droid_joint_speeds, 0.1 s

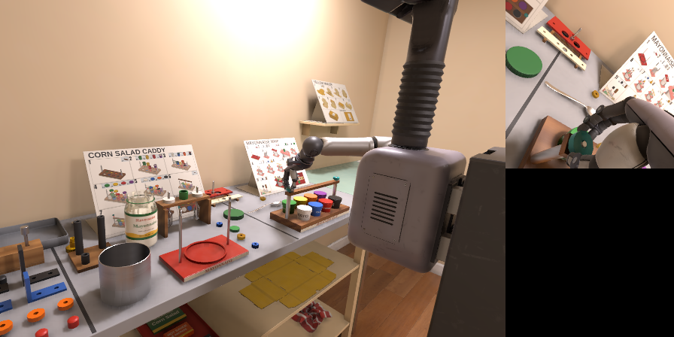R joints 101 71 77 116 -122 -72 71, 510 -251 1004, 0 1 -100, 94 -35 -1, 22, tips 12 22 104, 20 55 105, 5 57 105, -8 36 47. Torso joints 806. Base. Camera -129 590 1317, 69 -69 -23, -69 -72 6

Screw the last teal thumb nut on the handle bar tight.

[-0.03, -0.57, 0.01, -0.39, 0.21, -1.02, 1.46, 0.92, 0.004, 0.018, -0.004, 0.000, 0.000, 0.000, -0.004, -0.011, 0.000, 0.000, 0.000, 0.000, -0.003, 0.000, 0.000, 0.00]
